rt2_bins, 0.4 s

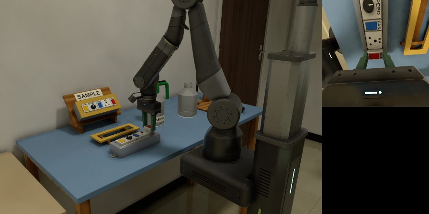R 387 89 77, 0 0 -100, 100 1 0, 43. Base. Camera -470 839 548, 68 -66 -32, -69 -72 1

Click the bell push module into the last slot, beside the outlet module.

0 128 128 108 128 128 128 179 128 128 128
